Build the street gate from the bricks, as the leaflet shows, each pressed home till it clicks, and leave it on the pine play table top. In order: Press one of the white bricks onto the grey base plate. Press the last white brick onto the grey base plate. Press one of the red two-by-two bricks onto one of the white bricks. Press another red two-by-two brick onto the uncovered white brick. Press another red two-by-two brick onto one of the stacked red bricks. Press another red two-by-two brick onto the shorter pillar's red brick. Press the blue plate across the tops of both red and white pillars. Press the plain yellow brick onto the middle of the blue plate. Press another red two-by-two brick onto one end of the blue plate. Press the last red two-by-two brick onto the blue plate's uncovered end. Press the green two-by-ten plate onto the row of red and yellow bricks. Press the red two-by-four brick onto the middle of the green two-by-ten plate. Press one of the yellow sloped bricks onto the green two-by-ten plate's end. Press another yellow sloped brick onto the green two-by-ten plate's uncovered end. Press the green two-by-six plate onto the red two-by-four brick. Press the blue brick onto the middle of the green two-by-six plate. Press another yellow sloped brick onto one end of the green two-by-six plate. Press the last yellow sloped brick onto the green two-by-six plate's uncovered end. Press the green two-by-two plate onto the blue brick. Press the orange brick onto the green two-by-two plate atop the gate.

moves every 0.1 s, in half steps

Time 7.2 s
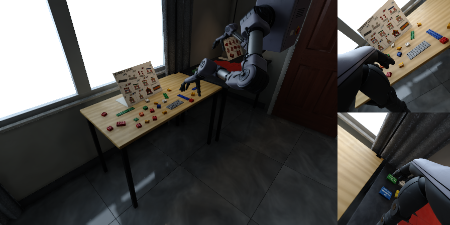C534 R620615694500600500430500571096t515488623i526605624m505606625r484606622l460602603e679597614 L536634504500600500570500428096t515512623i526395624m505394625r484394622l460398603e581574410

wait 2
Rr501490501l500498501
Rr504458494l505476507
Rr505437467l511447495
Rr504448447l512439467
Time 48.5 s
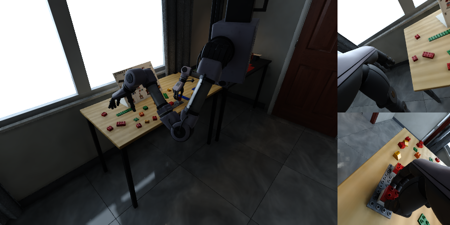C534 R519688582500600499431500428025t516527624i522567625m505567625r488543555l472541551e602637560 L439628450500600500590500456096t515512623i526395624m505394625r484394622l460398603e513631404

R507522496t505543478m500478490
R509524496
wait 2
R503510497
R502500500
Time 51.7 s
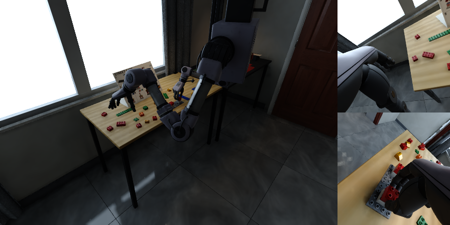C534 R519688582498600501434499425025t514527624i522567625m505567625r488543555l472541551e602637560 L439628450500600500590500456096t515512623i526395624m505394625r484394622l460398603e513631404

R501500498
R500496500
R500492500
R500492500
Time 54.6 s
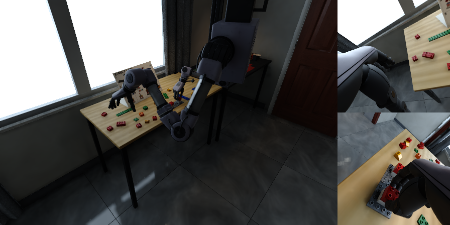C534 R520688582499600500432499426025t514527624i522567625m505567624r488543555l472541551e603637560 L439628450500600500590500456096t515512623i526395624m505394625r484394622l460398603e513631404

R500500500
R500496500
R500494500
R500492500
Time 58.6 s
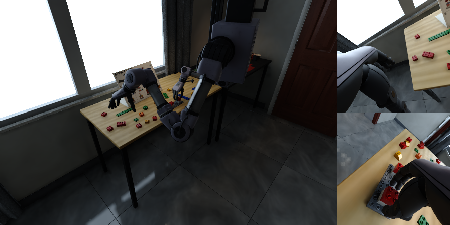C534 R519688582500600500432500426045t515517624i523577625m505576625r489540565l473537559e601637559 L439628449500600500590500456096t515512623i526395624m505394625r484394622l460398603e513631404

R499472502t500499500i500502500m500502500
R485450508502496500500t500495500i500505500m500506500
R467440517500492500500t500494500
R436458533500484500500i500504500
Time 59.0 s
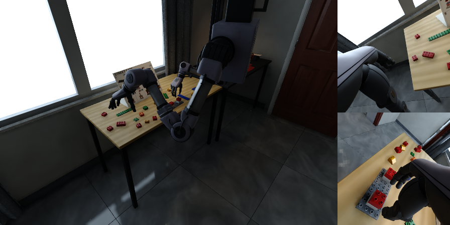C534 R514678585499600501436500423054t515513624i524581625m505582625r489540566l473538559e598636563 L440628449500600500590500456096t515512623i526395624m505394625r484394622l460398603e513631404

R414490544500476498500
R411512541500474498500
R422524534500478500500
R443530527500484500500
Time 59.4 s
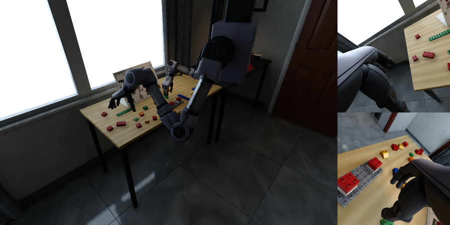C534 R497681593500600499450500413056t515511624i524582625m505582625r489540566l473538559e571631566 L439628449500600500590500456096t515512623i526395624m505394625r484394622l460398603e513632404

R458528521502488500500
R474524513502492500500
R487516505
R496510501
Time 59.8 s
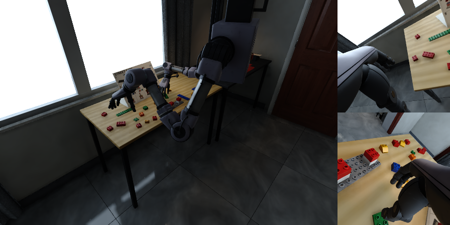C534 R492686595501600500454500411056t515511624i524582625m505582625r489540566l473538559e560625568 L439628449500600500590500456096t515512623i526395624m505394625r484394622l460398603e513632404

hold
hold
hold
B499500503
B496498511
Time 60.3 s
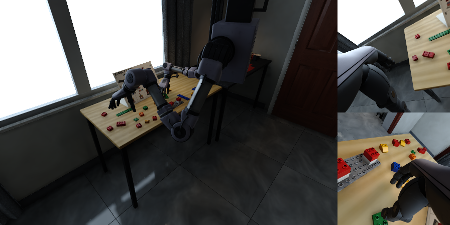C534 R491686594500600500454500411056t515511624i524582625m505582625r489540566l473538559e560626567 L440628448500600500590500457096t515512623i526395624m505394625r484394622l460398603e514631403

B492495523
B488493535
B485491546
B482488556
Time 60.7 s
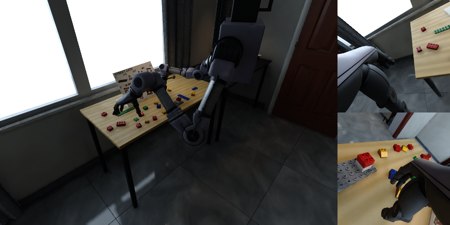C534 R484686584501600500465500406056t515511624i524582625m505582625r489540566l473538559e556625565 L450628433500600500595500467096t515512623i526395624m505394625r484394622l460398603e526631398

B479486565
B477485569
B476484573
B475483578
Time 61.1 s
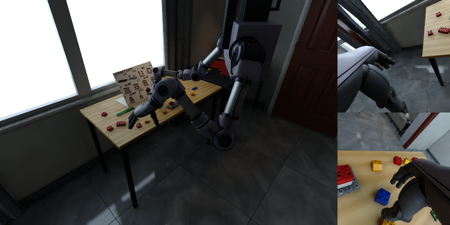C534 R475686563501600500486500401056t515511624i524582625m505582625r489540566l473538559e549625561 L474628409500600500599500488096t515512623i526395624m505394625r484394622l460398603e555631390

B475484577
B475484577
B476484573
B478486566
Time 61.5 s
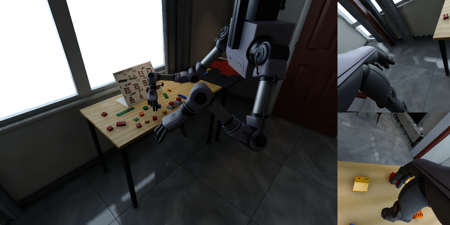C534 R471686540501600500508500400056t515511624i524582625m505582625r489540566l473538559e544625554 L504628389500600500599500511096t515512623i526395624m505394625r484394622l460398603e588631389

B480487561
B484489551
B487491541
B490494530
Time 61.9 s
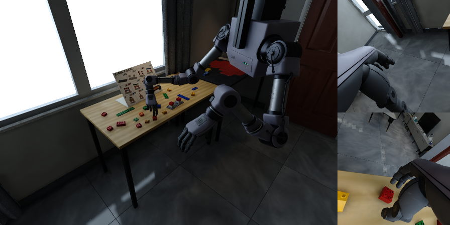C534 R470686525500600501523501403056t515511624i524582625m505582625r489540566l473538559e540625548 L525628380500600500597500525096t515512623i526395624m505394625r484394622l460398603e610631393

B494497518
hold
hold
hold
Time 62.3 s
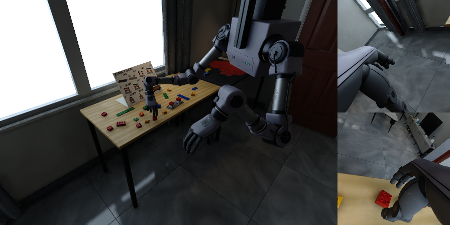C534 R470686522500600500524500403056t515511624i524582625m505582625r489540566l473538559e540626547 L528628379500600500596500527096t515512623i526395624m505394625r484394622l460398603e614631394

hold
hold
hold
R500508498
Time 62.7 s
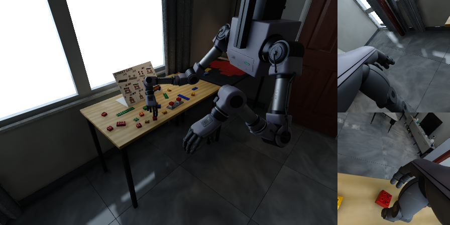C534 R471686523500600500524500403056t515511624i524582625m505582625r489540566l473538559e540626547 L528628379500600500596500527096t515512623i526395624m505394625r484394622l460398603e614631394

R501514496500498500500
R500514494
R501510496
R500506498
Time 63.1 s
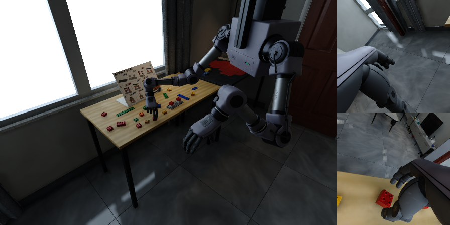C534 R471689522500600500525500403056t515511624i524582625m505582625r489540566l473538559e539625546 L528628379500600500596500527096t515512623i526395624m505394625r484394622l460398603e614631394

hold
hold
hold
R500514500t500504500i500497500m500496500
R500528500498500500500t500506500i500498500m500498500
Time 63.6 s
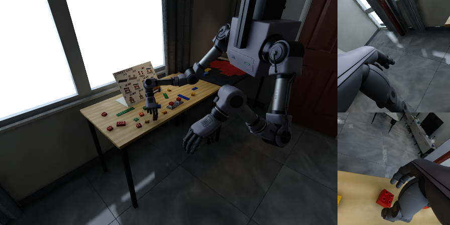C534 R471690522500600500525500403055t515512624i524582625m505582625r489540566l473538559e539625545 L528628379500600500596500527096t515512623i526395624m505394625r484394622l460398603e614631394

R502530500t501521497i499491499m500491498r500500498l500500498
R500524500t500502500i500498500m500498500r500500501l500500501
R500512500t500501500i500496500m500496500r500500501l500500501
Rt500498501i500496500m500495501r500500501l500500501
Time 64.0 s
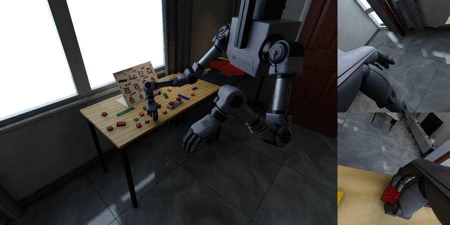C534 R471695521500600499525499403041t515521624i523577625m505576625r489540566l473537560e537624545 L528628379500600500596500527096t515512623i526395624m505394625r484394622l460398603e614631394

Rt500506500i499491500m500491500
Rt500510500i499489500m500489500
Rt500511500i499489500m500489500
Rt500502500i500495500m500499500
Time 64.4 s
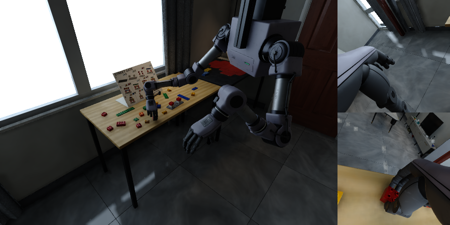C534 R471695521500600500525500403028t515525625i522568626m505567626r489540566l473538559e538624545 L528628379500600500596500527096t515512623i526395624m505394625r484394622l460398603e614631394

R500502500t502520494i499492497m500492496r500500498l500500498
Rt504537484i499484494m500485492r500500497
Rt506544478i498480492m500480490r500500497l500500497
Rt505542479i498479492r500500497
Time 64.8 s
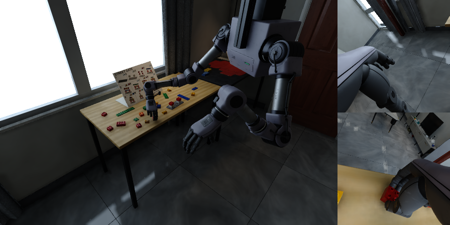C534 R471695522500600500525500403025t515527624i522568625m505567625r489540563l473538557e537624544 L528628379500600500596500527096t515512623i526395624m505394625r484394622l460398603e614631394

Rt506543479i498476491m500477489r500500497l500500498
R500498500t506542479r500500497l500500498
R503482503500498500500r500500497l500500498
R509466510500496500500
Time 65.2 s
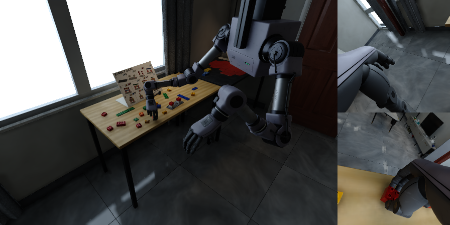C534 R471694522500600500526500403025t514527624i522567625m505567625r489540560l473538555e538624545 L528628379500600500596500527096t515512623i526395624m505394625r484394622l460398603e614631394

R530454538500490500500r500501497l500501498
R554450569500482500500
R574456591500478500500
R581462599500474498500r500501499l500501498
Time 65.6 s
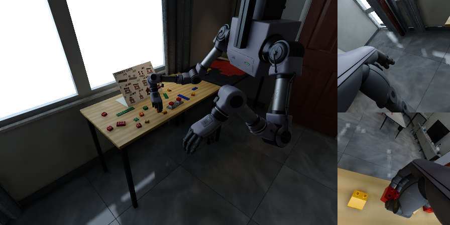C534 R481683534499600500537500407025t514527624i522567625m505567625r488541557l473538553e549630559 L528628379500600500596500527096t515512623i526395624m505394625r484394622l460398603e614631394

R583468603500472498500
R584472607500472498500
R589476610500470498500r500501499l500501499
R587482608500470498500
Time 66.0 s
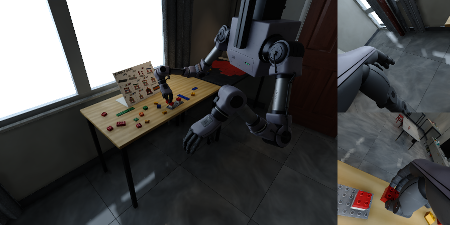C534 R499677557499600500555501417025t514527624i522567625m505567625r488542556l472539551e562626584 L528628379500600500596500527096t515512623i526395624m505394625r484394622l460398603e614631394

R581488601500474498500
R575494593500476498500
R563502577500480498500
R548508560500484498500
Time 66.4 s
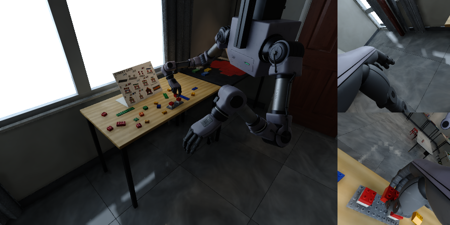C534 R515676577499600500569501428025t514527624i522567625m505567625r488543556l472540551e573613606 L528628379500600500596500527096t515512623i526395624m505394625r484394622l460398603e614631394

R530514538500490498500
R515516519500494498500
R506510507
R502504501
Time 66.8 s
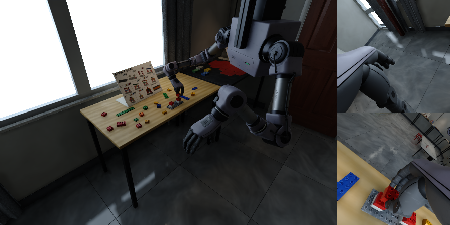C534 R519678582500600500573500432025t514527624i522567625m505567625r488543556l472540551e575610609 L528628379500600500596500527096t515512623i526395624m505394625r484394622l460398603e614631394

hold
hold
R500504500500496500500
R498508500498492500500
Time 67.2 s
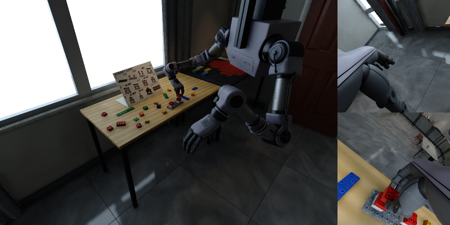C534 R519679582500600499575500434025t514527624i522567625m505567625r488543556l472540551e575611608 L528628379500600500596500527096t515512623i526395624m505394625r484394622l460398603e614631394

R498510500
R498510500
R500510500t508543478
R500508500
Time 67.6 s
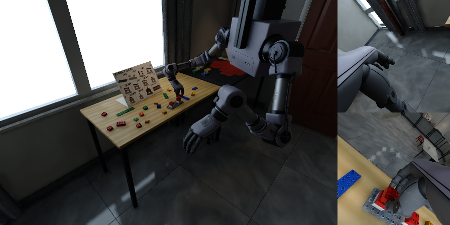C534 R519681582500600499576499435025t515527624i522568625m505567625r488543556l472540551e574613606 L528628379500600500596500527096t515512623i526395624m505394625r484394622l460398603e614631394

R500506500
R500506500
R500506500
R500506500
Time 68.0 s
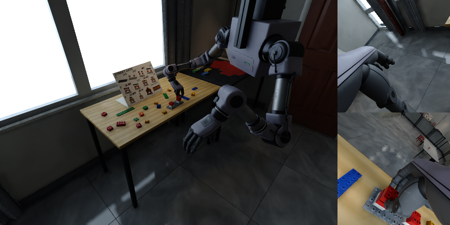C534 R519683582500600499576499435025t516527624i522568625m505567625r488543556l472540551e575614605 L528628379500600500596500527096t515512623i526395624m505394625r484394622l460398603e614631394

R500506500
R500506500
R502508500
R504512499t506542479
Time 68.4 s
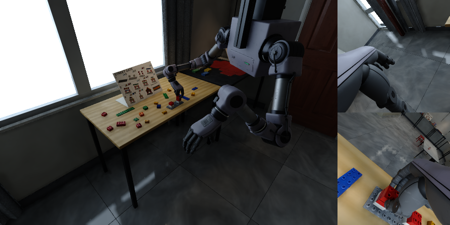C534 R519683582500600499576499435025t516527624i522568625m505567625r488543556l472540551e575615604 L528628379500600500596500527096t515512623i526395624m505394625r484394622l460398603e614631394

R504514499
R506514499
R506512499
R506514499
hold
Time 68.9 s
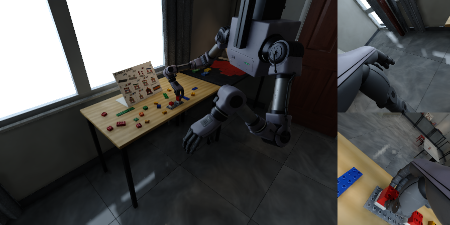C534 R519684582500600499576500435025t515527624i522567625m505567625r488543556l472540551e575615603 L528628379500600500596500527096t515512623i526395624m505394625r484394622l460398603e614631394

Rt505543478m500478490
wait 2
R502506500
R500500500t504534486i499482494m500483493
R500498500t501512497i499494499m500494498
Rt500499500i500501500m500499500
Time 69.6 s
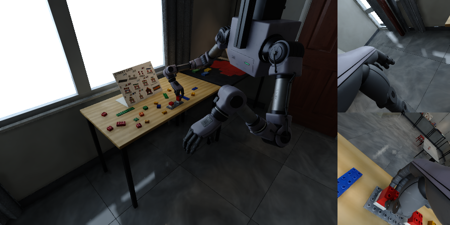C534 R519684582500600499576499434026t515527624i522567625m505567625r488543556l472540551e575615604 L528628379500600500596500527096t515512623i526395624m505394625r484394622l460398603e614632394

Rm500501500
Ri500501500
Rt500501500i500501500m500501500
Rt500498500i500503500m500503500
Rt500493500i501507500m500507500r500499503l500499502
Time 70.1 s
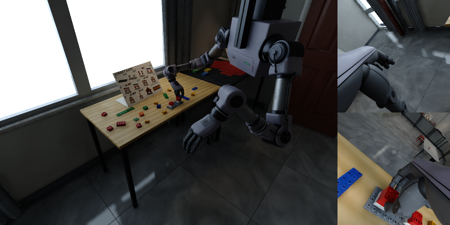C534 R519684582500600499576499435031t515524624i523570625m505569625r488543556l472540551e575615604 L528628379500600500596500527096t515512623i526395624m505394625r484394622l460398603e614631394

Rt500491500i501508500m500509500r500499505l500499504
Rt500494500i501505500m500506500r500499505l500499504
Rt500498500i500501500m500501500r500499506l500499505
Rm500499500r500499505l500499504
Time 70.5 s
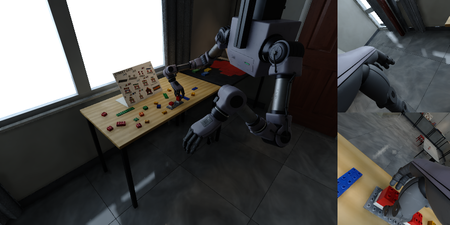C534 R519684582500600499576499435046t515516624i523577625m505577625r488541561l473539555e575615604 L528628379500600500596500527096t515512623i526395624m505394625r484394622l460398603e614631394

R500498500r500499504l500499504
R500486500
R497472497t500499500i500502500m500502500
R483460482500508500500t500495500i500505500m500505500r500500501
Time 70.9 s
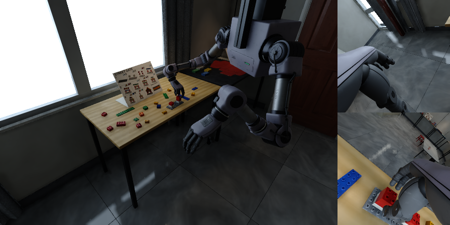C534 R519681582500600499576499435045t515517624i523577625m505577625r489540565l473538559e574613606 L528628379500600500596500527096t515512623i526395624m505394625r484394622l460398603e614631394

R463456460500518500500i501506500m500506500
R443472436500528500500
R430494419500536500500
R426510411500538500500
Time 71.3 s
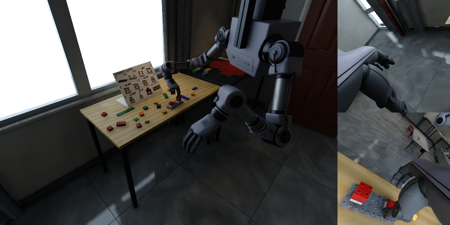C534 R508675569500600499561500421055t515512624i524582625m505582625r489540566l473538559e568618599 L528628379500600500596500527096t515512623i526395624m505394625r484394622l460398603e614632394

R427518415500536500500
R436524425500534500500
R445528436500530500500
R456528449502522501500
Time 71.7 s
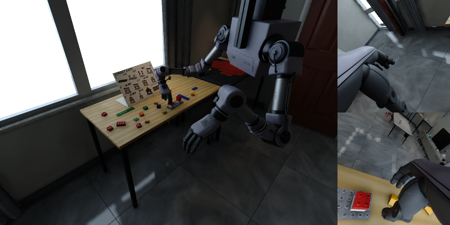C534 R494680553501600499540499408056t515512624i524582625m505582625r489540566l473538559e560627581 L528628379500600500596500527096t515512623i526395624m505394625r484394622l460398603e614632394

R467526461502516501500
R480524476500510502500
R489518490500506502500
R497510497
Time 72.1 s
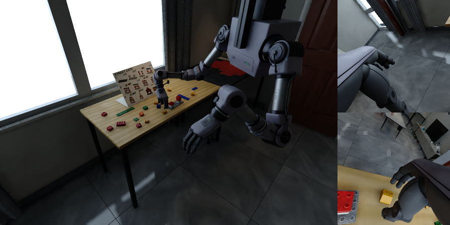C534 R489685547500600500532500405056t515512624i524582625m505582625r489540566l473538559e557630573 L528628379500600500596500527096t515512623i526395624m505394625r484394622l460398603e614631394

hold
hold
hold
B501500501
B509500507
